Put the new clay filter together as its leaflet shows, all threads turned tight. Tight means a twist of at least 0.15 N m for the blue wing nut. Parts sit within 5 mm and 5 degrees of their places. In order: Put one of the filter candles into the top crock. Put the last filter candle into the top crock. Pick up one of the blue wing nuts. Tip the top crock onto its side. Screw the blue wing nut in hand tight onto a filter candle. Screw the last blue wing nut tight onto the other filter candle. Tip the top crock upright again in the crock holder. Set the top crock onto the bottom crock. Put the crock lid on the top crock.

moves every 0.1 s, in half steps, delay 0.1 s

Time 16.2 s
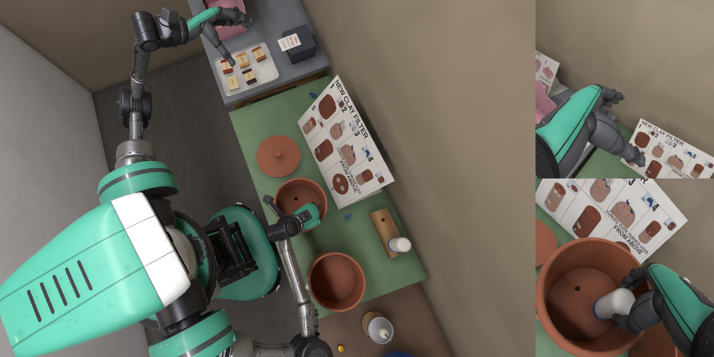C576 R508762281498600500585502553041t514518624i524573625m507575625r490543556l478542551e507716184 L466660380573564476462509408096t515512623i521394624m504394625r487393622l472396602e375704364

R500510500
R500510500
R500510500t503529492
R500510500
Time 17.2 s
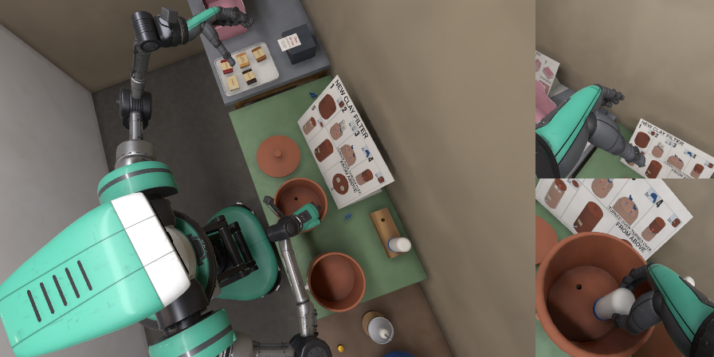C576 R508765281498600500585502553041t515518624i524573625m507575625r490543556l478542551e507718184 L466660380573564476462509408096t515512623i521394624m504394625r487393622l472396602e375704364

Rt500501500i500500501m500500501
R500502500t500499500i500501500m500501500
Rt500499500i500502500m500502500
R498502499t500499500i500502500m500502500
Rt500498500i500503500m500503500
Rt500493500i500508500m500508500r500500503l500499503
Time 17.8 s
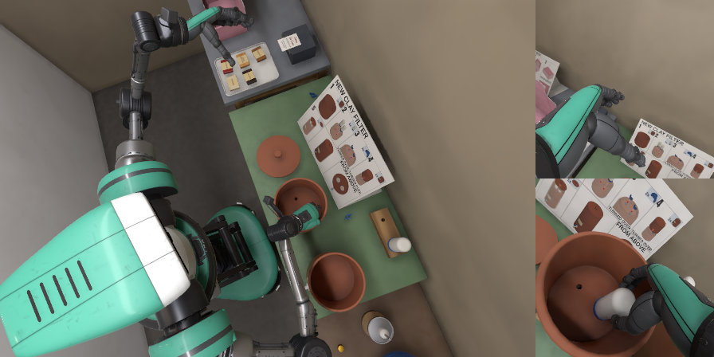C576 R508766281498600500585502553048t515514624i524577626m507578626r490543556l478542551e507718184 L466660380573564476462509408096t515512623i521394624m504394625r487393622l472396602e375704364

Rt500490500i499511500m500510500r500499504
Rt500493500m499508500r500498507l501498506
hold
Rr500501503l500500503
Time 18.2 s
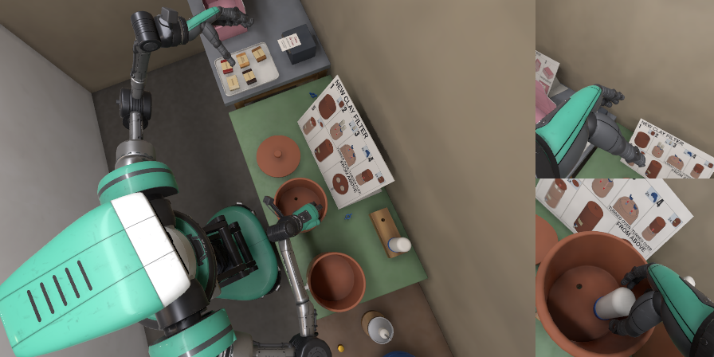C576 R508766281498600500585502553066t515506624i524587626m507587626r490541562l478540556e507718184 L466660380573564476462509408096t515512623i521394624m504394625r487393622l472396602e375704364

Rr500500502l500500502
Rr500500502l500500502
R500498500r500499502
R500484500
R500458500500502500500
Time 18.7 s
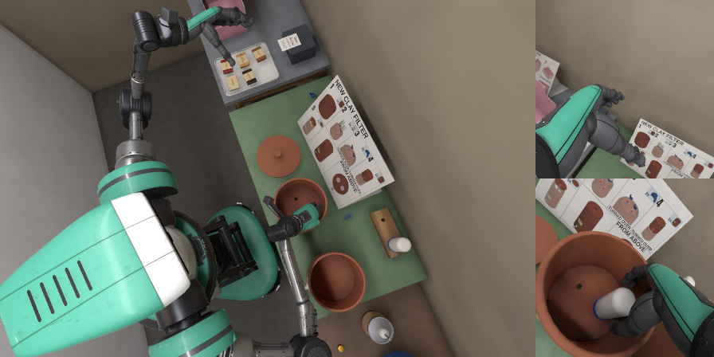C576 R508765281498600500585502553067t515506624i523588626m506588626r490541565l478539559e507718184 L466660380573564476462509408096t515512623i521394624m504394625r487393622l472396602e375704364

R500428500500506500500
R501402498500506500500
R508398496498508499500
R521408494498508499500
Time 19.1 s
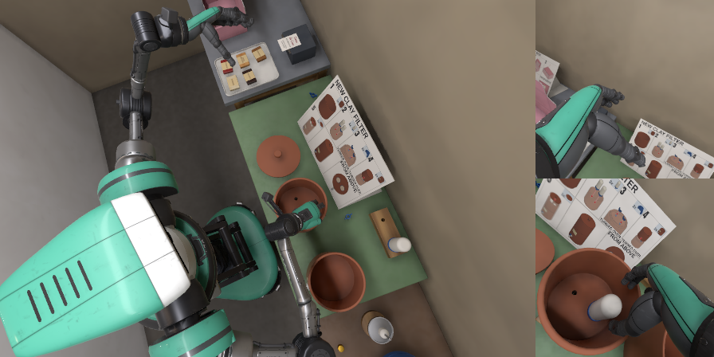C576 R509748281498600500587501549067t515506624i523588626m506588626r490540565l478539559e510711186 L466660380573564476462509408096t515512623i521394624m504394625r487393622l472396602e375704364

R539432488500512500500e508476499
R561456480500514500500e503484484
R581482474500514500500
R598500472500516500500
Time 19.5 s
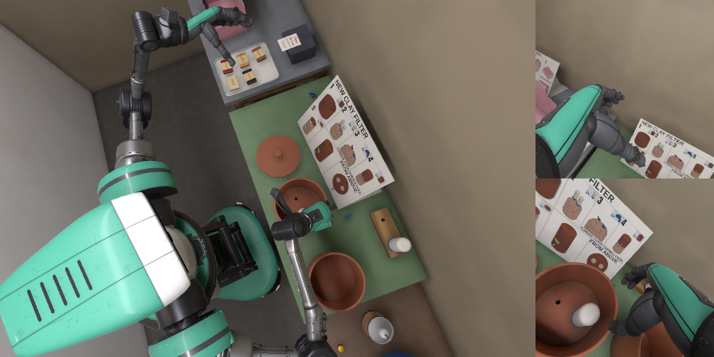C576 R520738278499600500591501542067t515506624i523588626m506588626r490540565l478539559e511707184 L466660380573564476462509408096t515512623i521394624m504394625r487393622l472396602e375704364

R606514469500518500500
R610518467498518499500
R610518467500518497500
R610518467500518497500
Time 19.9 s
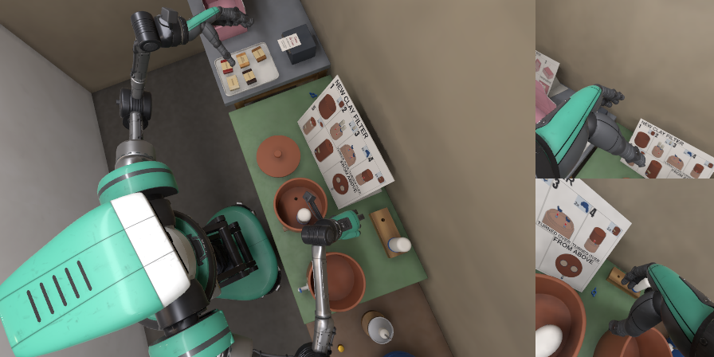C576 R541741271498600500595502530067t515506624i523588626m506588626r490540565l478539559e510706179 L466660380573564476462509408096t515512623i521394624m504394625r487393622l472396602e375704364

R610518467501518498500
R610518467501518498500
R610518467501518498500
R611518470500518497500
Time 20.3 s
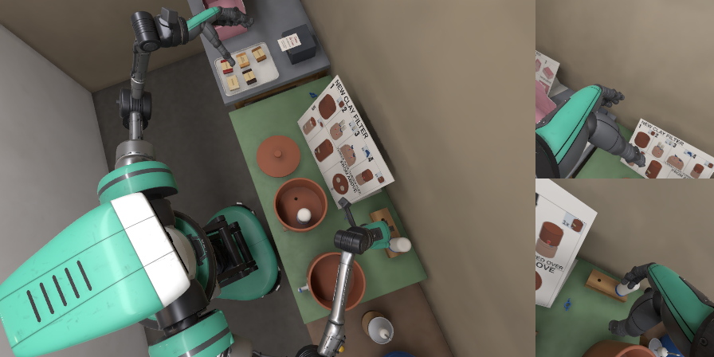C576 R561744265499600500598501520067t515506624i523588626m506588626r490540565l478539559e510705179 L466660380573564476462509408096t515512623i521394624m504394625r487393622l472396602e375704364

R611518470500518497500
R611518470500518497500
R602526470501516498500
R586540475501516498500
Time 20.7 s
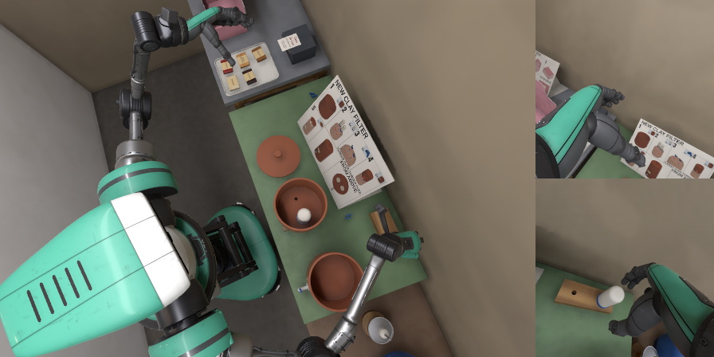C576 R585749258499600500600501506067t515506624i523588626m506588626r490540565l478539559e512704186 L466660380573564476462509408096t515512623i521394624m504394625r487393622l472396602e375704364

R560550484500512497500
R529556493500508497500
R508546499500504497500
R499526502
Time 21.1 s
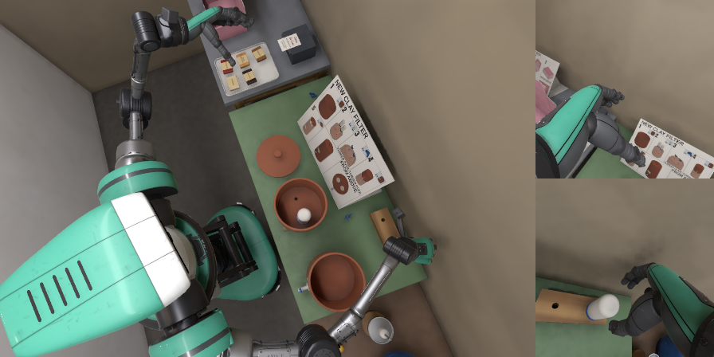C576 R593758255499600500600501500067t515506624i523588626m506588626r490540565l478539559e512706191 L466660380573564476462509408096t515512623i521394624m504394625r487393622l472396602e375704364

hold
hold
hold
R500512500t500505500i500497500m500495500
R500526500
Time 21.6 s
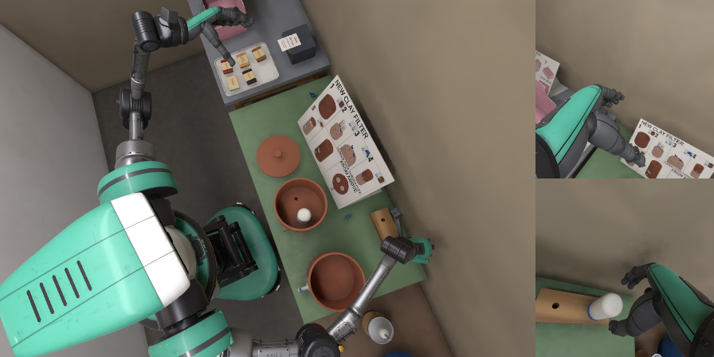C576 R593760255500600500600500500067t515506624i523588626m506588626r490540565l478539559e511708191 L466660380573564476462509408096t515512623i521394624m504394625r487393622l472396602e375704364

R499542502t500505500i500497500m500495500
R499546502t500505500i500496500m500495500
R497544500t500504500i500496500m500495500
R500530500t500504500i500496500m500495500
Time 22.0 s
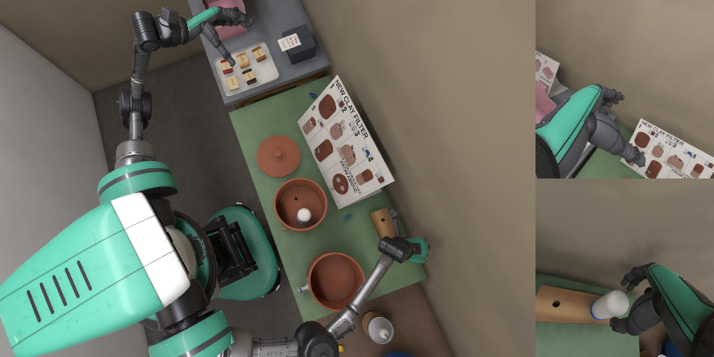C576 R593767255500600500600500500057t515511624i523584626m506582626r490540565l478539559e511710192 L466660380573564476462509408096t515512623i521394624m504394625r487393622l472396602e375704364

R500518500t500504500i500496500m500494500
Rt500504500i500495500m500500499
Rt500504500i500495500
Rt500499500i500494500m500502500
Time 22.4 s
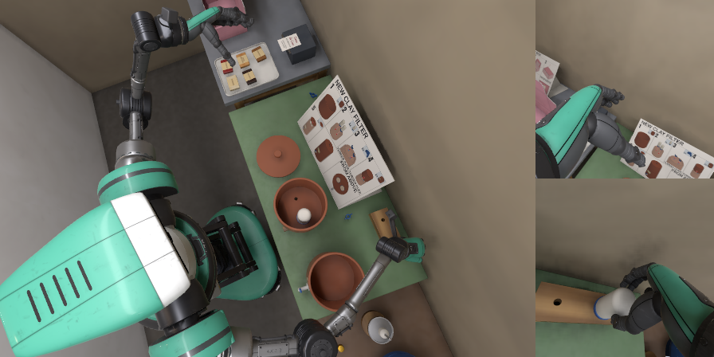C576 R593771255500600500600500500047t515516624i523578626m506578625r490540565l478539559e510711193 L466660380573564476462509408096t515512623i521394624m504394625r487393622l472396602e375704364

Rt500501500i500499500m500499500
Rt501511498i500494499m500494499r500500499l501500499
Rt502524495i499490498m500489497r500500497l501500497
Rt502529493i499486497m500487497
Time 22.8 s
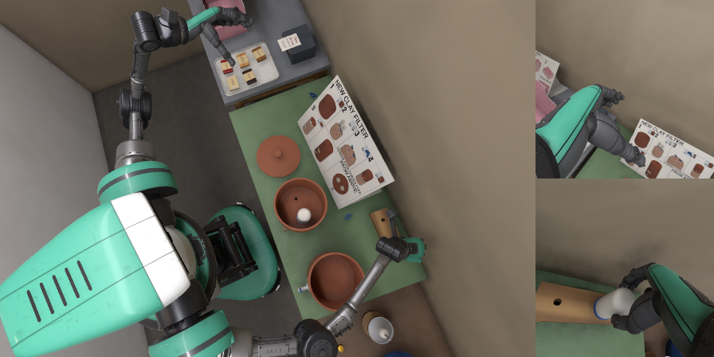C576 R593771255500600500600500500044t515518624i524576626m506577625r490540565l479539559e510711193 L466660380573564476462509408096t515512623i521394624m504394625r487393622l472396602e375704364

Rt502527493m500487497r500500497
R500494500t502528492i498484496m500485496r500500497l501500498
R500478500l501501498
R500456500r500500497l500501498
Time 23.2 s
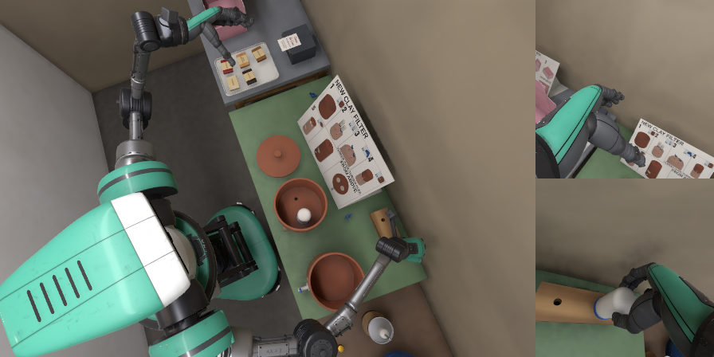C576 R593771255500600500600500500041t515519624i524575625m506576625r490540561l479540556e510711193 L466660380573564476462509408096t515512623i521394624m504394625r487393622l472396602e375704364

R497434500l500500498e505484488
R490420502r500501497l500500498
R475418511500496500500
R459422518500492500500
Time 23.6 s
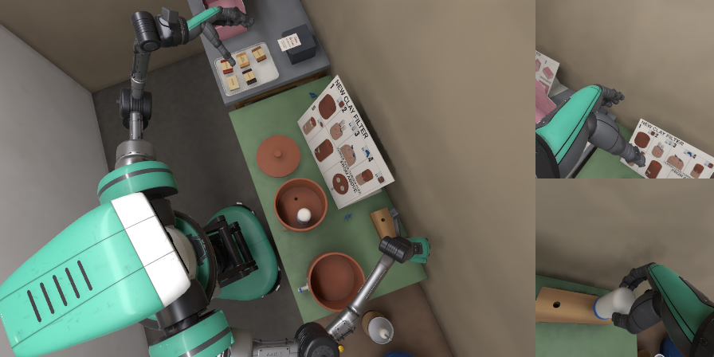C576 R592760256500600500600500500041t515519624i524575625m506576625r490540559l479540553e511708191 L466660380573564476462509408096t515512623i521394624m504394625r487393622l472396602e375704364

R436432530500488500500t503528492r500501498l500501499
R421434536500486500500
R412438541500484500500
R409438541499484502500r500501499l500501499
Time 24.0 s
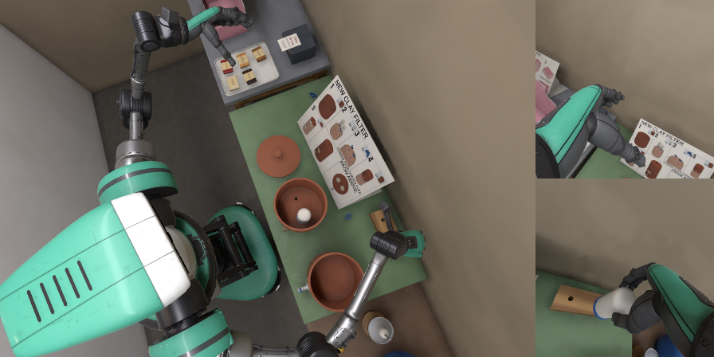C576 R581746261501600500600499507041t515519624i524575625m506576625r490542556l478541552e512705186 L466660380573564476462509408096t515512623i521394624m504394625r487393622l472396602e375704364

R407438543499484502500
R406438544500484503500
R406440544500484503500
R406438544499484502500
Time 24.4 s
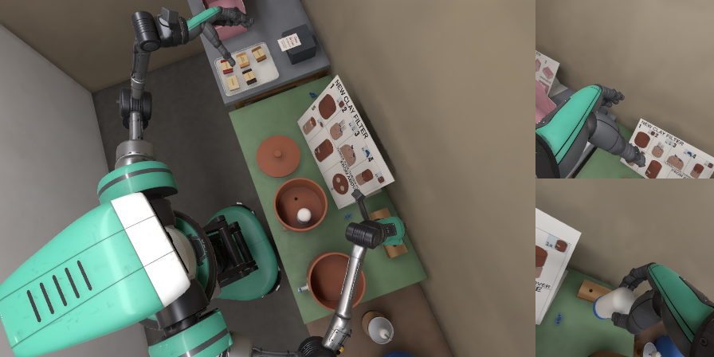C576 R561733271500600500598500519041t515519624i524575625m506576625r490543556l478542551e512701185 L466660380573564476462509408096t515512623i521394624m504394625r487393622l472396602e375704364

R405440543499484502500
R406442544500482500500e504488532
R403456545502482501500
R401468548502482501500
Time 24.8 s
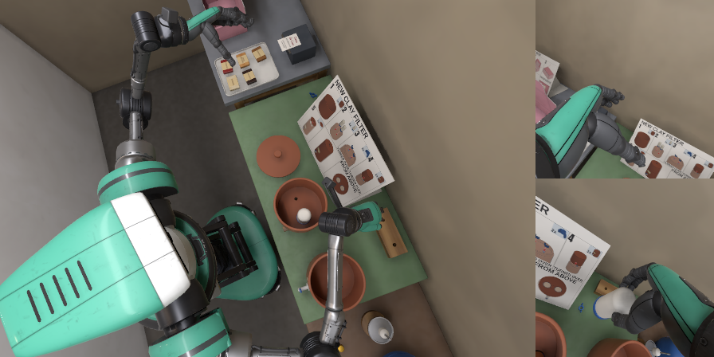C576 R545723278501600500596499528041t515519624i524575625m506576625r490543556l478542551e513698189 L466660380573564476462509408096t515512623i521394624m504394625r487393622l472396602e375704364

R398484548499482502500
R395498548499482502500
R392506549499482502500
R395510548500482500500
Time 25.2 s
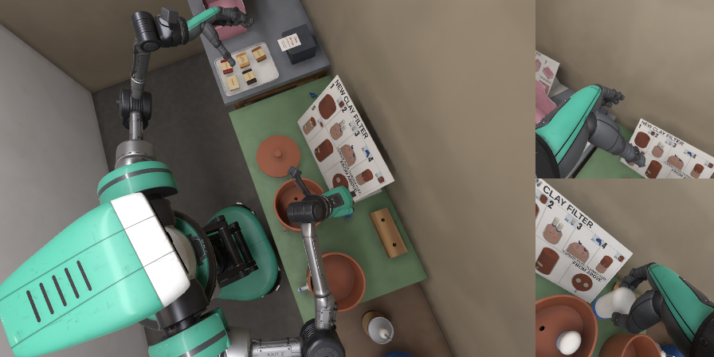C576 R525719288500600500592500540041t515519624i524575625m506576625r490543556l478542551e514698197 L466660380573564476462509408096t515512623i521394624m504394625r487393622l472396602e375704364

R403516545500484500500e497488547
R416526539500486500500
R437544529499488502500
R461564519
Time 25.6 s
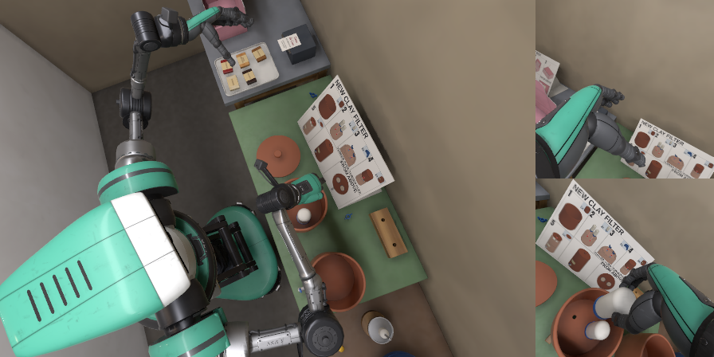C576 R506722297501600500587499550041t515519624i524575625m506576625r490543556l478542551e513696207 L466660380573564476462509408096t515512623i521394624m504394625r487393622l472396602e375704364

R484582507502496501500
R496590502
R501594498
R500592500
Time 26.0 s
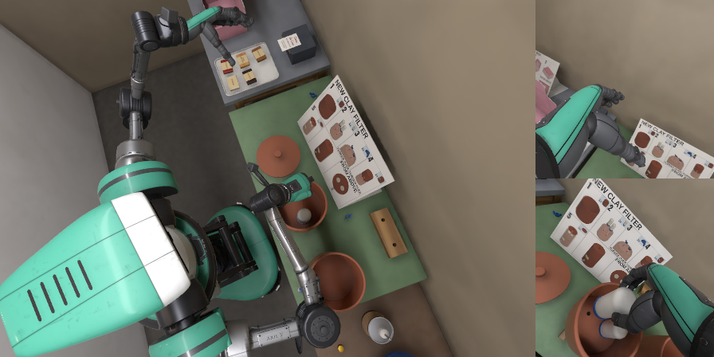C576 R501738300500600500585500553041t516519624i524575625m506576625r490543556l478542551e512703208 L466660380573564476462509408096t515512623i521394624m504394625r487393622l472396602e375704364

R497578500
R498556499e491530495
R500528500
hold
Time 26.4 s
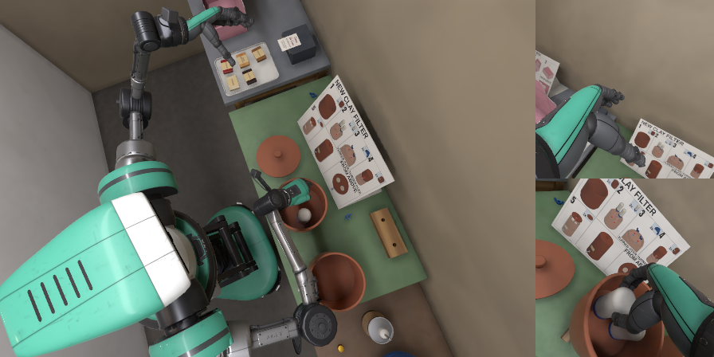C576 R501754300500600500585500553041t516519624i524575625m506576625r490543556l478542551e510709206 L466660380573564476462509408096t515512623i521394624m504394625r487393622l472396602e375704364

R500500500
hold
hold
hold
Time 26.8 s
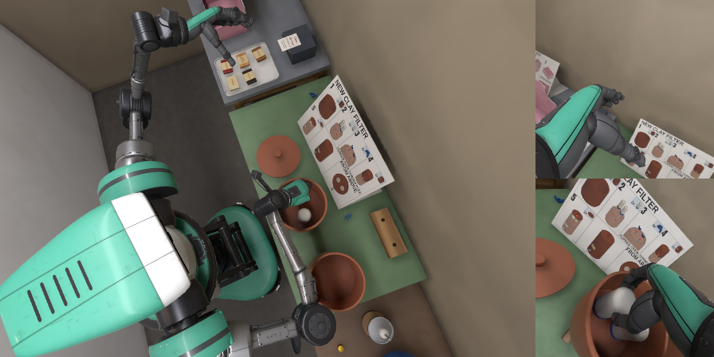C576 R501755300500600500585500553041t515519624i524575625m506576625r490543556l478542551e510711206 L466660380573564476462509408096t515512623i521394624m504394625r487393622l472396602e375704364

hold
R500502500499500502500
R500506500496500502500
R502510501
R502510501496500502500
R502510501
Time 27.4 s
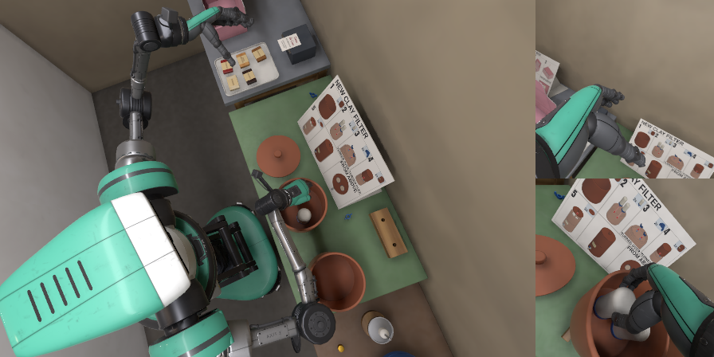C576 R501757300499600498585502553041t516519624i524575625m506576625r490543556l478542551e510711206 L466660380573564476462509408096t515512623i521394624m504394625r487393622l472396602e375704364

R500510500
R500510500
R500510500
R500510500
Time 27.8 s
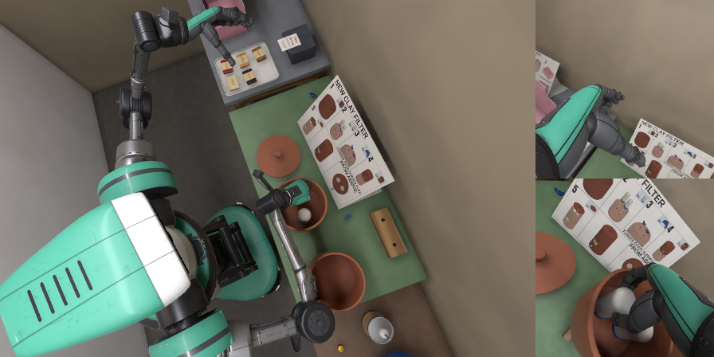C576 R501759300498600497585503553041t516519624i524575625m506576625r490543556l478542551e509712207 L466660380573564476462509408096t515512623i521394624m504394625r487393622l472396602e375704364

R498510499
R498510499
R500510500
R500512500
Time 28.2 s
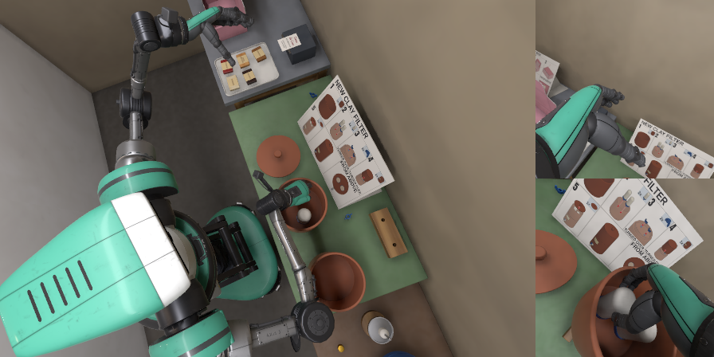C576 R501762300499600497585503553041t515519624i524575625m506576625r490543556l478542551e509712206 L466660380573564476462509408096t515512623i521394624m504394625r487393622l472396602e375704364

R500510500
R498510499
R500510500
R500510500
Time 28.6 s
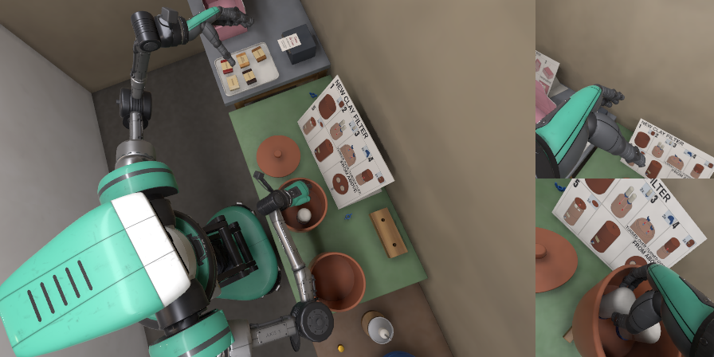C576 R501764300498600497585503553041t515519624i524575625m506576625r490543556l478542551e509713206 L466660380573564476462509408096t515512623i521394624m504394625r487393622l472396602e375704364

R500508500
R498506499
hold
hold
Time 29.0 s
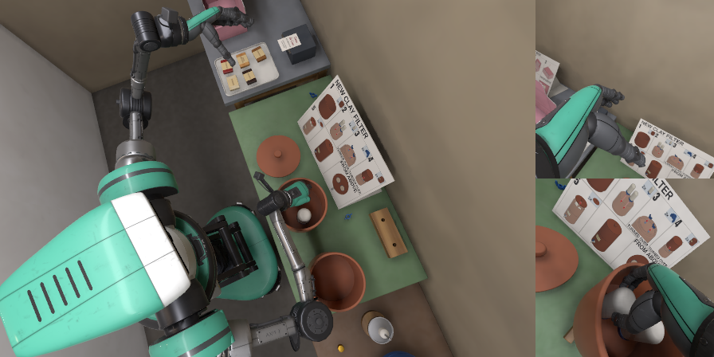C576 R501766300499600498585503553041t516519624i524575625m506576625r490543556l478542551e508714206 L466660380573564476462509408096t515512623i521394624m504394625r487393622l472396602e375704364

Rt501522495i499489498m500489497
Rt500507499i500496499m500496499
Rt500499500i500501500m500501500
Rt500499500m500501500
Rt500499500i499502500m500502500
Rt500498500i500502500m500502500
Rt500494500i500506500m500506500r500499502l500499501
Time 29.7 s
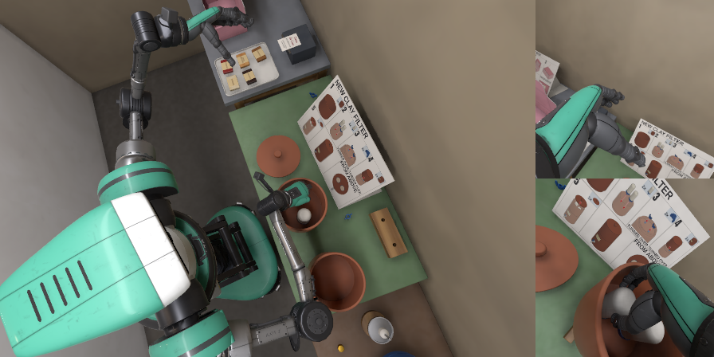C576 R501766300499600498585503553047t516516624i524577625m506578625r490543556l478542551e509714206 L466660380573564476462509408096t515512623i521394624m504394625r487393622l472396602e375704364

Rt500491500i500509500m500509500r500497503l500500503
Ri500507500m500506500r500498506l500499503
Rt500496500i500503500m500502500r500499504l501498506
Rr500500503l501499503
